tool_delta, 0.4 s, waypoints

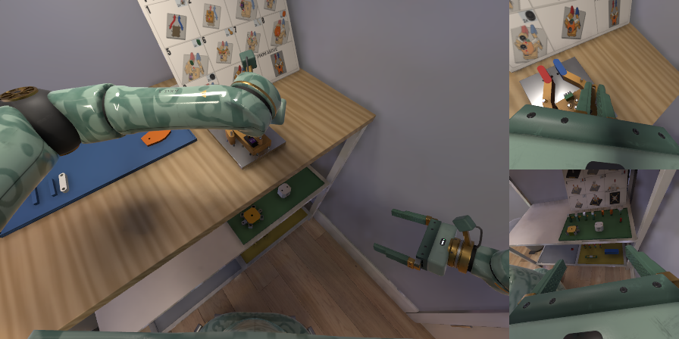R 349 538 180, -64 52 56, 65 -2 76, 110. L 14 340 405, 10 67 74, 99 0 -13, 12. Base. Camera 1235, 0 82 57, 100 0 0

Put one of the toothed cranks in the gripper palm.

R500500500500500500500 L492501507500500500488 B500500500
